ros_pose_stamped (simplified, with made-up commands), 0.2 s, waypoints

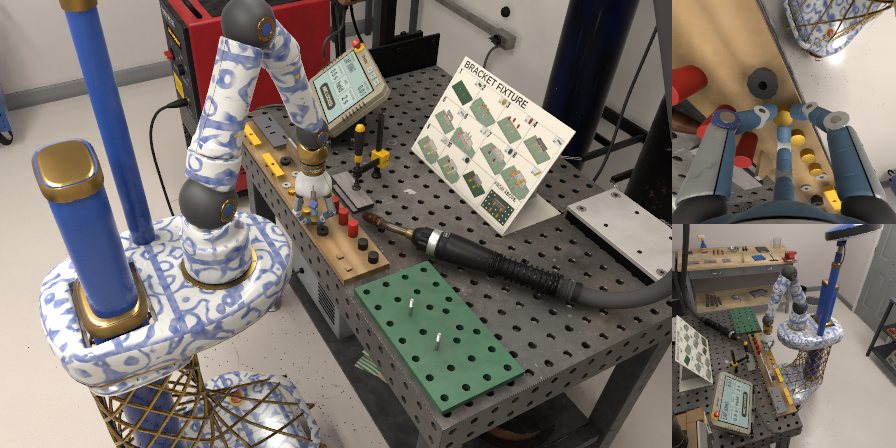R 338 109 36, 0 0 -100, -55 84 0, 17, tips 0 -17 146, 13 8 146, -15 9 146. Base. Camera -161 -922 1031, 36 66 -66, 88 -47 0
pose: {position: {x: 0.3385, y: 0.1090, z: 0.0360}, orientation: {x: 0.286, y: -0.958, z: 0.001, w: 0.002}}
gripper: {position: 0.0169}
thumb: {thumb_x: 0.0000, thumb_y: -0.0169, thumb_z: 0.1457}
index: {index_x: 0.0128, index_y: 0.0084, index_z: 0.1457}
middle: {middle_x: -0.0147, middle_y: 0.0087, middle_z: 0.1462}
base: {forward: 0.0000, left: 0.0000, turn_left: 0.000}

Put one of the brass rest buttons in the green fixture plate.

pose: {position: {x: 0.3442, y: 0.0909, z: 0.0965}, orientation: {x: 0.282, y: -0.959, z: -0.002, w: 0.003}}
gripper: {position: 0.0154}
thumb: {thumb_x: 0.0000, thumb_y: 0.0080, thumb_z: 0.1305}
index: {index_x: -0.0170, index_y: -0.0096, index_z: 0.1209}
middle: {middle_x: 0.0177, middle_y: -0.0103, middle_z: 0.1208}
base: {forward: 0.0001, left: -0.0003, turn_left: 0.000}
